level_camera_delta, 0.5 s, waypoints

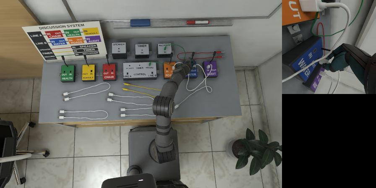R 362 1209 475, 73 68 0, 0 0 100, 6, tips 13 25 105, 13 50 105, 6 37 55. Base. Camera 1280, 2 97 23, 100 -2 0

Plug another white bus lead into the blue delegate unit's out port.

R501505501500500500494t500506498i501494498m500500500 B500500500
